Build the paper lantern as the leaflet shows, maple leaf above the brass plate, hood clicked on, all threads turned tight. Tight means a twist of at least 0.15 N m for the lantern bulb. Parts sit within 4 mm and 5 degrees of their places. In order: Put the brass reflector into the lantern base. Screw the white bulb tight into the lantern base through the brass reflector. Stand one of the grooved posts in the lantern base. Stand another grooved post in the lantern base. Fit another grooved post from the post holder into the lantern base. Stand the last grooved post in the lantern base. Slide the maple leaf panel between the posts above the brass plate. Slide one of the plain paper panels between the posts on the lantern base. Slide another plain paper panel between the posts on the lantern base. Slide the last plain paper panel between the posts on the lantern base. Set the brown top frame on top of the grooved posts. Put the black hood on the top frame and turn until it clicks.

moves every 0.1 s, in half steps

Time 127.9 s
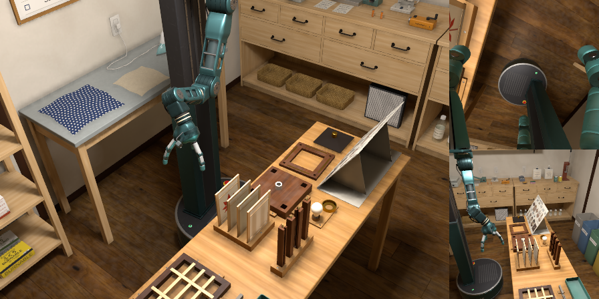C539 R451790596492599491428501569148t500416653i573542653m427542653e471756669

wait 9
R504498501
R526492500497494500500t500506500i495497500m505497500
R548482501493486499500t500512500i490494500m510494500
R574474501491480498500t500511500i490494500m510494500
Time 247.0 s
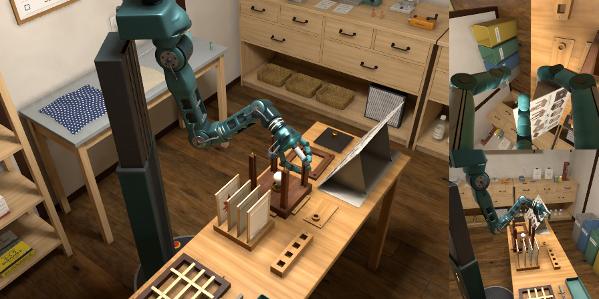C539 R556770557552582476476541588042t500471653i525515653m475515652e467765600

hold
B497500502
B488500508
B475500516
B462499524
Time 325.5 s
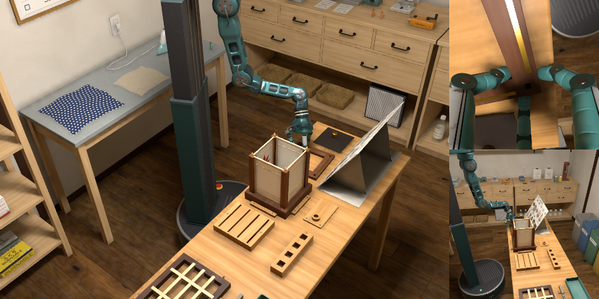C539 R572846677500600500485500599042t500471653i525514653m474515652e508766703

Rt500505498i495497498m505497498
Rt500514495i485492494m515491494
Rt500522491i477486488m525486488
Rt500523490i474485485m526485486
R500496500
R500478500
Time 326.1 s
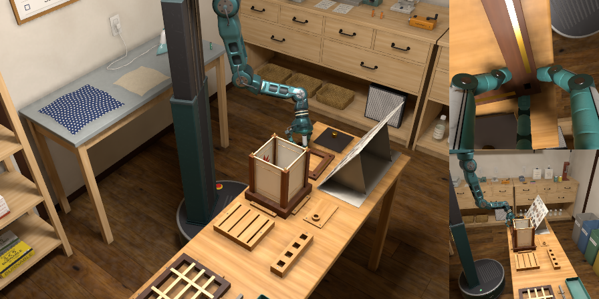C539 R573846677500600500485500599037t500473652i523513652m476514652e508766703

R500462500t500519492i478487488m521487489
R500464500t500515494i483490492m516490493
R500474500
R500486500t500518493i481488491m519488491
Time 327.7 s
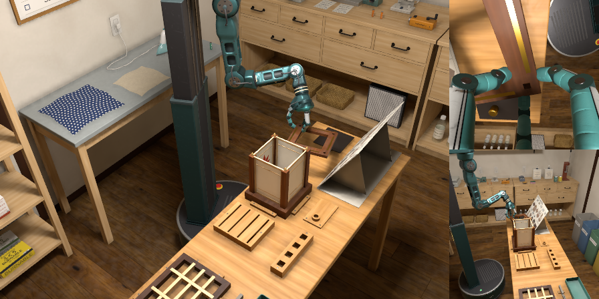C539 R569811671497599488463510592037t500473652i523513651m477513651e500767704

R474378457486478504500i477485487m523485488
R464386447489484505500i477485487m523485488
R452400431494494502500i477485487m523485488
R443414418501506497500i477484487m523485488
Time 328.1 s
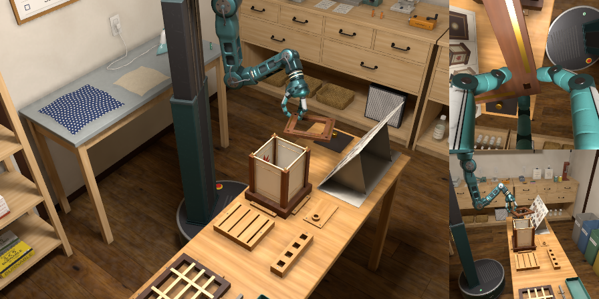C539 R561788658497598483455514588037t500473652i523513651m477513651e500767703

R432432409506516494500i477484487m523485488
R427448402507522493500i477484487m523485488
R426464400510528493500i477484487m523485488
R428478404510532493500i477484487m523485488
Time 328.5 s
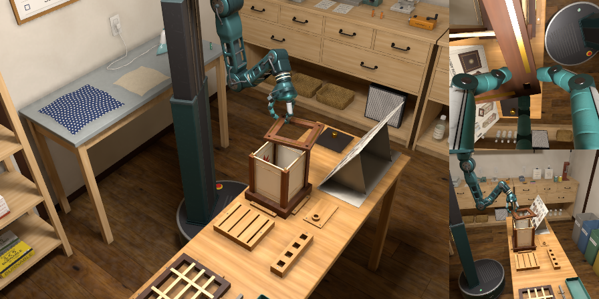C539 R545778638500600491472508596037t500473652i523513651m477513651e504766696

R439498420510534493500i477484487m523485488
R453516440510530493500i477484487m522485488
R473524467507518496500i477484487m522484488
R492522491502508499500i477484487m522484488
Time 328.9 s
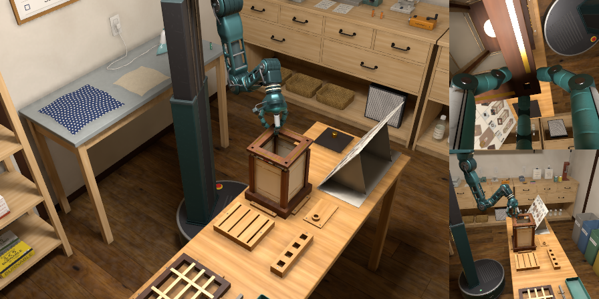C539 R537781627503600498489502599037t500473652i523513651m477513651e505765689

R501514502i477484487m522484488
Rt500522489i477484487m522484488
Ri477484487m522484488
Ri477484487m522484488
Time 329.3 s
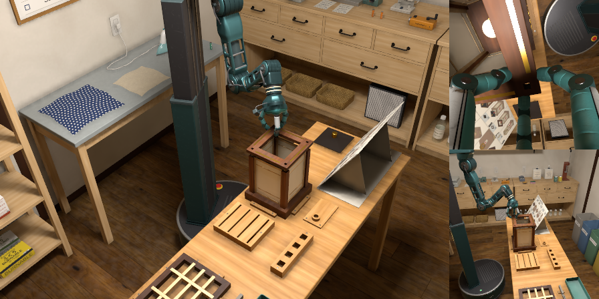C539 R537783627503600498490502599037t500473652i523513651m477513651e504765690

Rt500522490i477483487m522484488
R500504500497500499500i477483487m522484488
R503510501i477483487m522484488
R501510502i477483487m522484488
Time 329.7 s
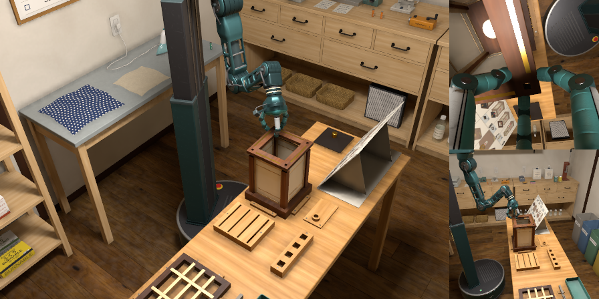C539 R537784627503600497490503599037t500473652i523513651m477513651e504766691

R500508500i477483487m522484488
R499506498i478483487m522484488
R500506500i478483487m522484488
R500508500i478483487m522484488
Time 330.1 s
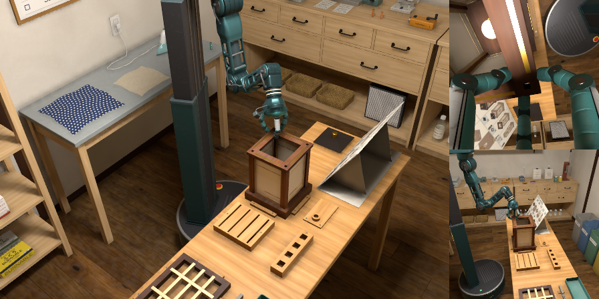C539 R537786627503600497490503599037t500473652i523513651m477513651e503766692

R500512500i478483487m522484488
R500514500i478483487m522484488
R499512503i478483487m522484488
R499508503i478483487m522483488
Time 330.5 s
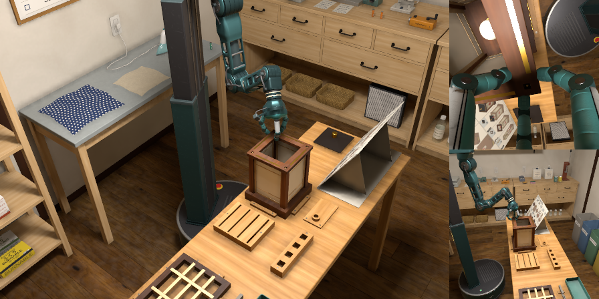C539 R537789627503600497490503599037t500473652i523513651m477513651e502766693

Ri478483487m522483488
Ri478483487m522483488
Ri478483487m522483487
R500504500t500517493i483487491m517487491
Rt500506498i494495498m506495498
Rt500499500i500500501m499500500
Rt500499500i501500500
Rt500498500i501501500m499501500
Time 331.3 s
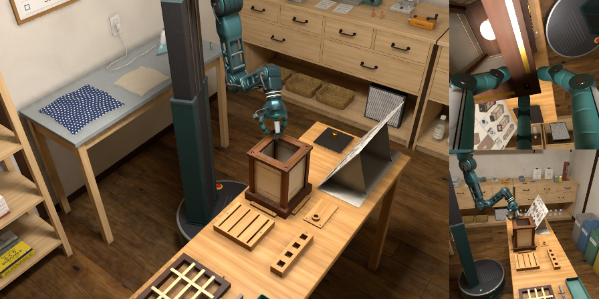C539 R537789627503600497490504599041t500471652i525514652m475514652e502766693

Rt500498500i502501500m498501500
Rt500494500i505503500m495503500
Rt500492500i507504500m493504500
Rm495503501
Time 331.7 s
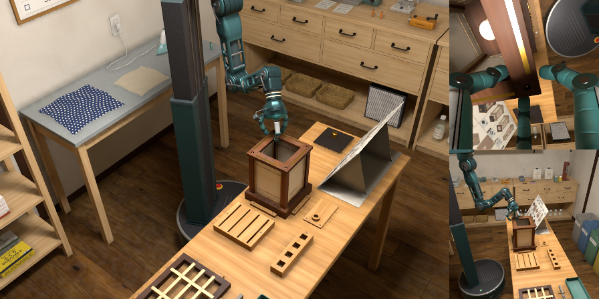C539 R537789627503600497490503599051t500465653i529517652m471517652e502766694

Rt500497500
R500496500
R500474500
R504452502500496500500
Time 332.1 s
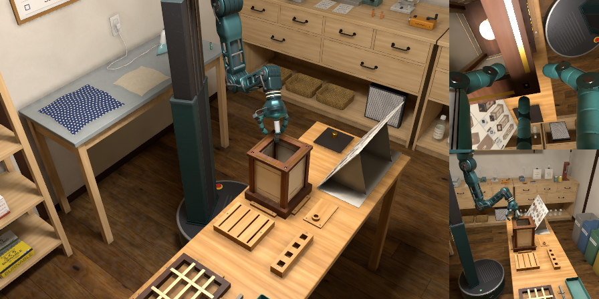C539 R537789627503600497490503599058t500462653i532519652m468518653e503766693

R525448519501484502500
R552460538501472502500
R574484556501464502500
R589506568501462502500
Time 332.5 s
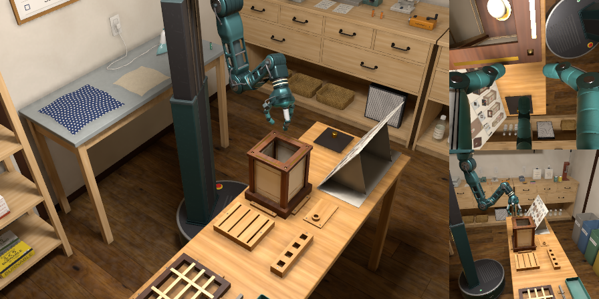C539 R547779634502600497472503596058t500462653i532519652m468518653e507765690

R595524574501464502500
R595532574503466501500
R592538573503468501500
R591542571502470499500
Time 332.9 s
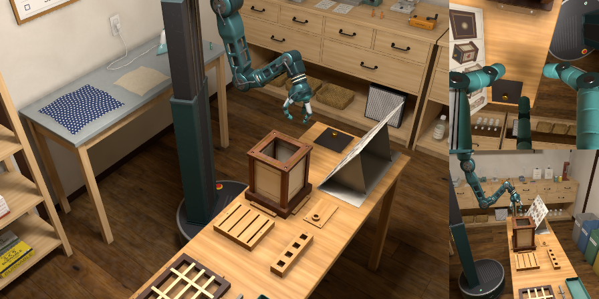C539 R564784648501600498451502587058t500462653i532519652m468518653e511765695

R590544570502470499500
R592546569503470498500
R593550570502470499500
R590552570502470499500
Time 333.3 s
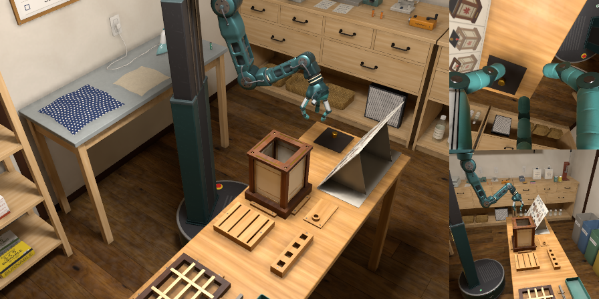C539 R584794663500600500433501574058t500462653i532519652m468518653e516764697

R587556569502468499500
R585558566501468497500
R576562560501470497500
R566566552502472499500
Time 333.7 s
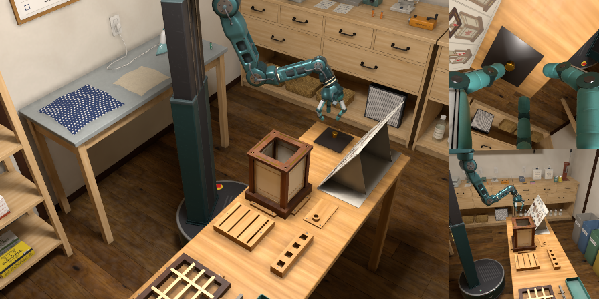C539 R604807680500600500416500554058t500462653i532519652m468518653e525762699

R550564539502474499500
R534554525501480497500
R515540512501490497500
R504528502
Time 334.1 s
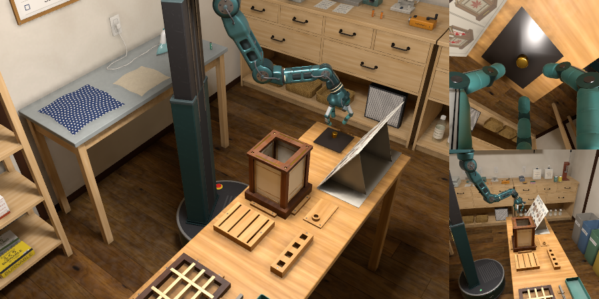C539 R612819686500600500409500541058t500462653i532519652m468518653e530759700

R500514500
R500504500499500498500
hold
hold
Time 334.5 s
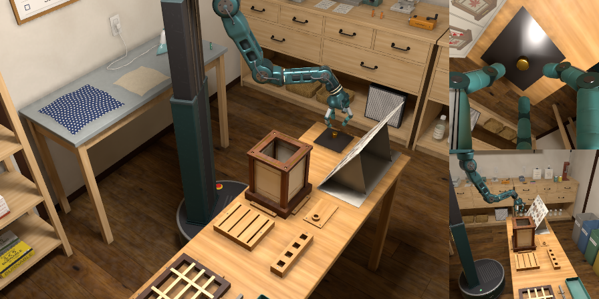C539 R612821686500600500409500541058t500462653i532519652m468518653e530760701

R502522499t500505500i496498501m504498500
R503544501
R503554501i496498500
R504554502t500505499i493496498m507496498
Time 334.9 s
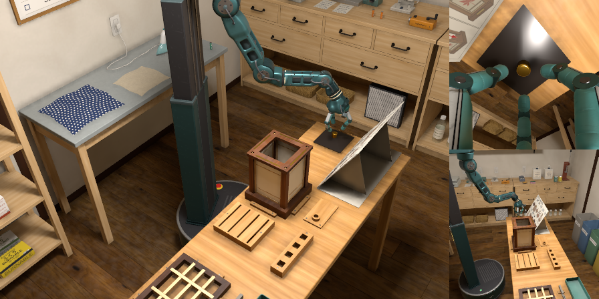C539 R612828686500600500409500541050t500467653i529517653m471517653e531759700

R503548501t500501500i499499500m501500500
R500540500
R500528500
R497518499t500499500m498501500
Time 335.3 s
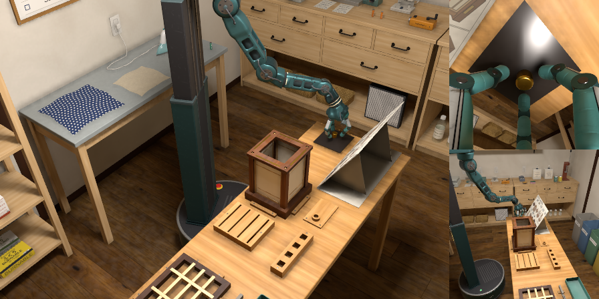C539 R613837686500600500409500541047t500468652i527516653m473516653e534757700

R500510500
R500504500
hold
hold
Rt500503500i497498500m502499500
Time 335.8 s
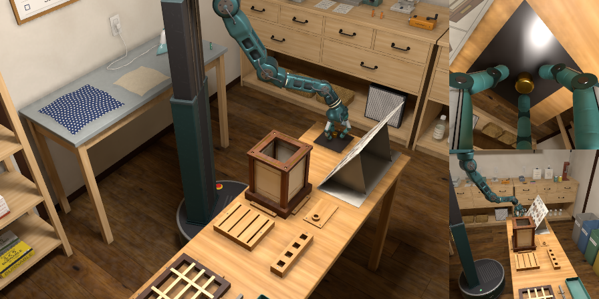C539 R613838686500600500409501541048t500468652i528516653m472516652e535757700

Rt500505500i495497500m504498500
hold
Rt500505500i495497500m504498500
Rt500505500i495497500m504498500
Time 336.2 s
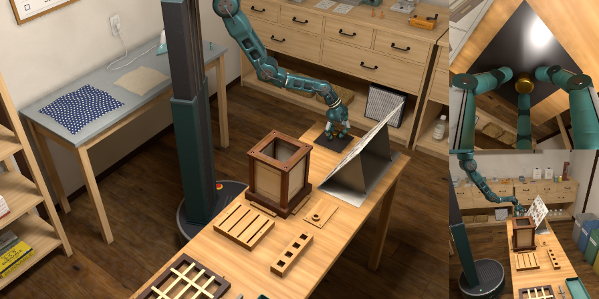C539 R613838686500600500409501541037t500474652i522513653m476514652e535757700

Rt500505500i495497500m504498500
Rt500505500i495497500m504498500
Rt500505500i495497499m504498500
Rt500505500i495497499m504498500
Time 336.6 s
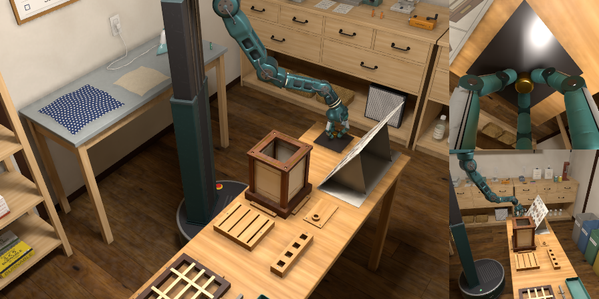C539 R612838686500600500409501541025t500480652i517510653m480511652e535757700

Rt500505500i499499500m504498500
Rt500500501m504498500
Rt500504498i494496497m505497498
Rt500513493i482490490m516491491
Rt500519490i476486485m522487486
R500496500
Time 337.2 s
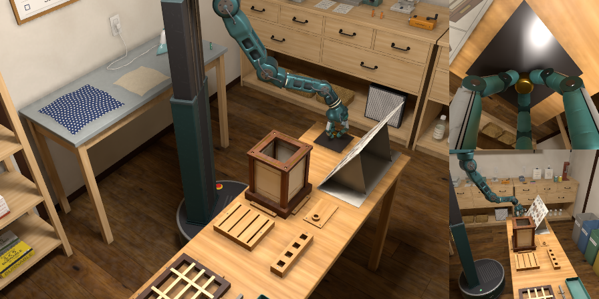C539 R612838686500600500409500541020t500483652i515509652m483510652e535757700

R499474498t500517491
R496448493501504502500
R484426480498516504500
R472410466493526504500t500518491i477486485m523487486
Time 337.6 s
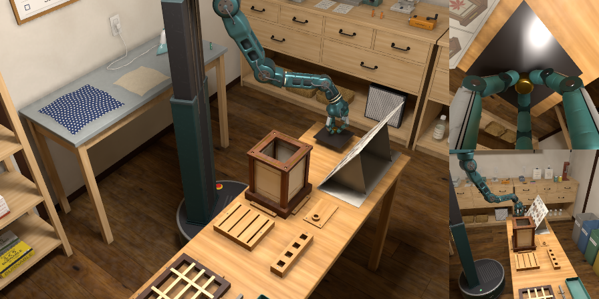C539 R612831685500600500410500543019t500483652i515508652m483510652e531759700

R461406452492530506500t500520489i474485482m525486483
R451406441492532506500t500522487i471483479m528484480
R447410435492534506500t500524486i470483477m529483479
R444412431492534506500
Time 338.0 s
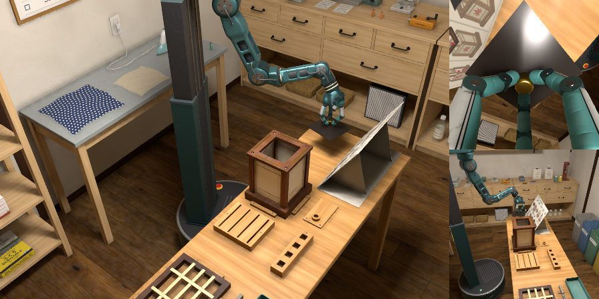C539 R601809672496600494424501565018t500484652i514508652m483510652e526761699

R439416427492534506500i470483478
R438418426491534504500
R437422424491534504500
R436424422492534506500
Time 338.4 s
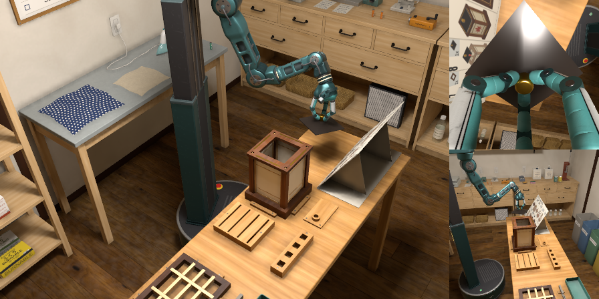C539 R588791657492599490442504582018t500484652i514508652m483510652e524761695

R432428420493536504500
R431432419494538502500
R429438415494538502500
R428442414496538501500
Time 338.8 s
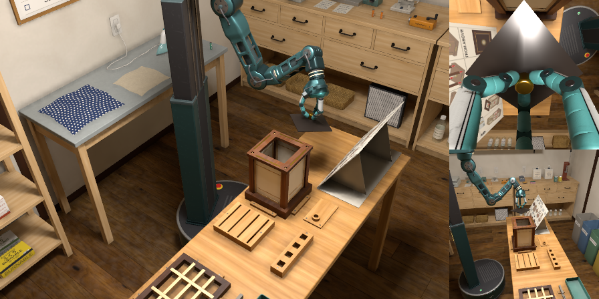C539 R573777640488599488466507594018t500484652i514508652m483510652e526760688

R424450411499540498500
R422456408501544494500
R420466406502546492500
R419476408502548489500
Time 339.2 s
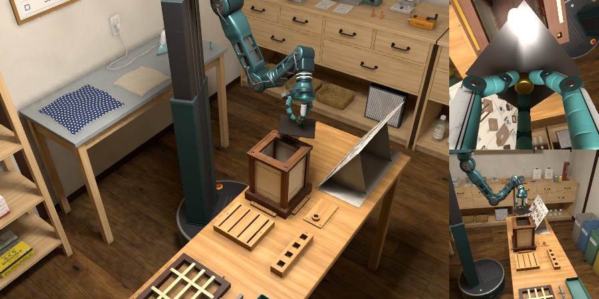C539 R557768621490599493497507600018t500484652i514508652m483510652e526756676

R422492413504550488500
R428506421504550488500
R446520440505542489500
R463530460503534491500
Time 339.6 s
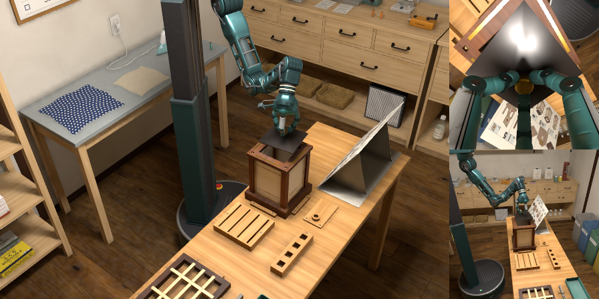C539 R542769604498600500533501595018t500484652i514508652m483510652e521753664

R482530481501520494500
R495524496
hold
R501502502498500501500
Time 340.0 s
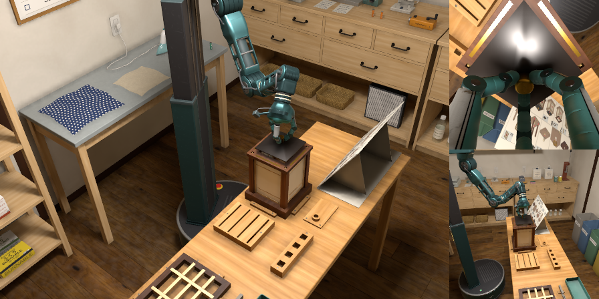C539 R540774601500600500541499591018t500484652i514508652m483510652e519753664

hold
hold
R498506501
R499512503501500502500
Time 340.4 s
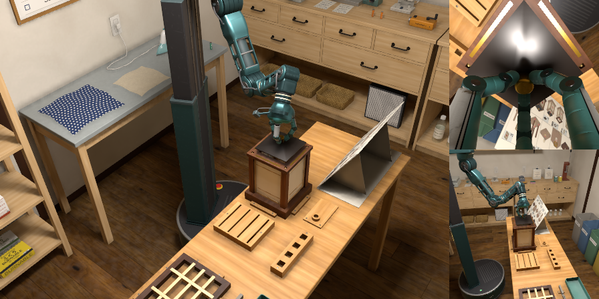C539 R540774601500600500541500591018t500484652i514508652m483510652e519754665

R499512503
R500508500
R498506501
R498506501
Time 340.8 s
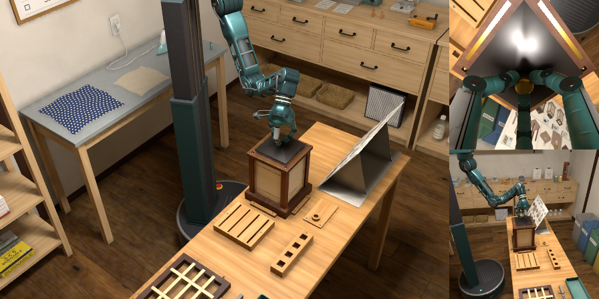C539 R540777602499600500541500591018t500484652i514508652m483510652e518754666

R500508500
R500510500
R501508502
hold
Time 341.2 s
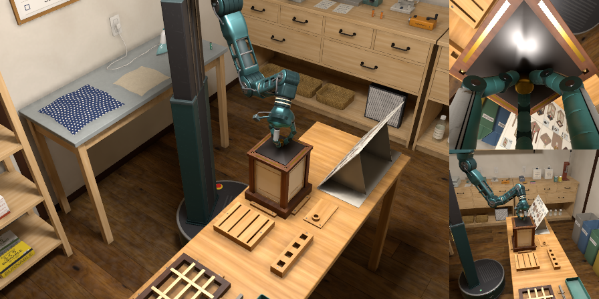C539 R540779602499600501541500591018t500484652i514508652m483510652e518755666

hold
hold
R500508500
R500516500
R500520500
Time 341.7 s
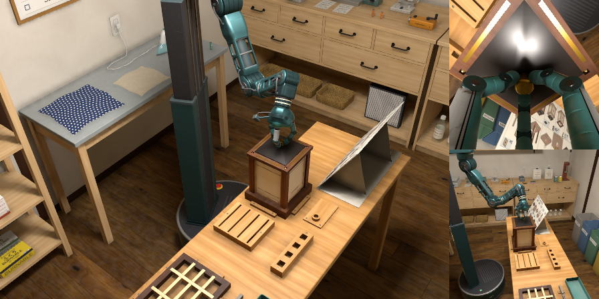C539 R540779602500600500541500591018t500484651i514508652m483510651e518755667

R501526502
R500530500
R500532500
R503532501
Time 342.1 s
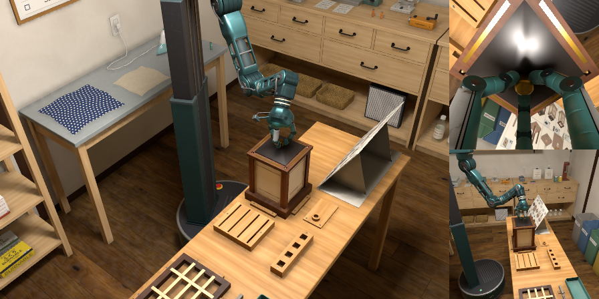C539 R539780602500600499541501591018t500484651i514508651m483510651e517755667

R503532501
hold
hold
R503524501
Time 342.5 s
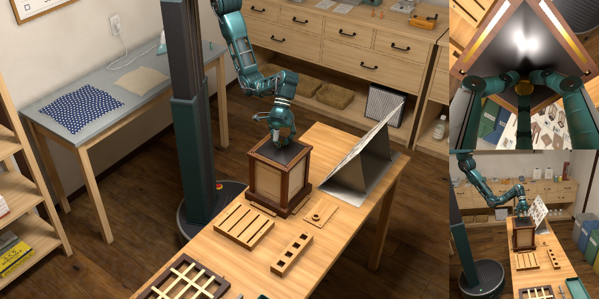C539 R539780602500600499541501591018t500484651i514508651m483510651e518755667

R501516502
R502508499
R502500499
R501496502
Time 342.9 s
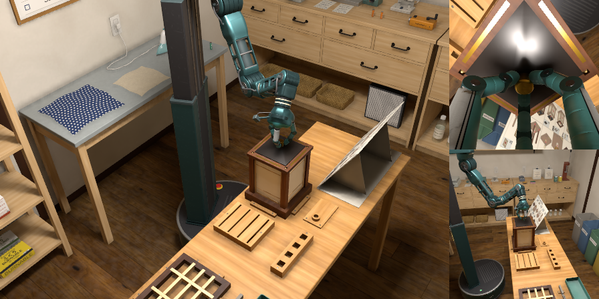C539 R540779602499600500541500591018t500484651i514508652m483510651e518755666

R501494502
R500490500
R500488500
hold
